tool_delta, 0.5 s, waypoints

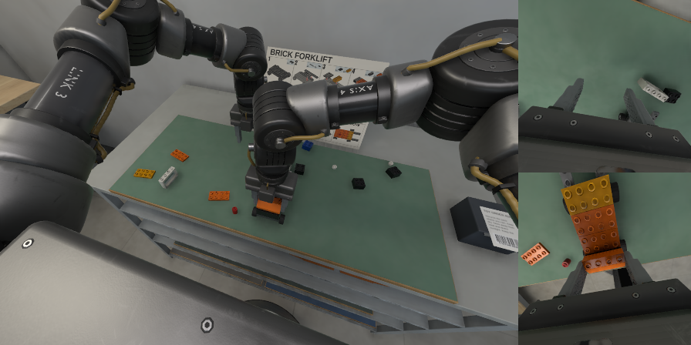R 28 485 280, 0 100 0, 95 0 -31, 63. L -27 484 516, 0 100 0, 96 0 -27, 70. Base. Head 19 52. Camera 584, 0 78 62, 100 0 0

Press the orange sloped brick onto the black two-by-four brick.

R500500505500500500490 L500500500 B500500500
